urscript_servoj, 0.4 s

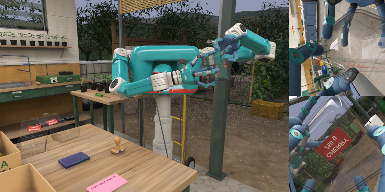R joints 58 8 -33 65 132 -35 99, 560 131 390, 16 95 25, 4 25 -97, 96, tips 0 -62 123, 61 0 124, 0 47 123, -59 0 124. L joints 72 69 -47 115 -113 49 -96, 557 169 449, 74 -52 -43, -66 -44 -61, 63, tips 0 -21 85, 34 0 125, 0 -97 107, -31 0 123. Torso joints 581. Camera 1351 -146 451, -98 1 -21, 1 100 0
servoj([1.0201, 0.1350, -0.5720, 1.1391, 2.2966, -0.6049, 1.7196]) # right
rq_move(62) # right
set_thumb([0.000, -0.062, 0.123]) # right
set_index([0.061, 0.000, 0.124]) # right
set_middle([0.000, 0.047, 0.123]) # right
set_ring([-0.059, 0.000, 0.124]) # right
servoj([1.2648, 1.2002, -0.8199, 1.9986, -1.9715, 0.8559, -1.6794]) # left
rq_move(127) # left
set_thumb([0.000, -0.021, 0.085]) # left
set_index([0.034, 0.000, 0.125]) # left
set_middle([0.000, -0.097, 0.107]) # left
set_ring([-0.031, 0.000, 0.123]) # left
set_torso([0.581])

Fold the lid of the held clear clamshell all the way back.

servoj([1.0250, 0.1331, -0.5737, 1.1369, 2.2957, -0.6006, 1.7233]) # right
rq_move(92) # right
set_thumb([0.000, -0.017, 0.117]) # right
set_index([0.002, 0.005, 0.109]) # right
set_middle([0.000, -0.008, 0.096]) # right
set_ring([-0.001, 0.005, 0.108]) # right
servoj([1.2413, 1.2312, -0.8136, 1.9839, -1.9351, 0.8246, -1.7270]) # left
rq_move(117) # left
set_thumb([0.000, -0.016, 0.080]) # left
set_index([0.028, 0.000, 0.122]) # left
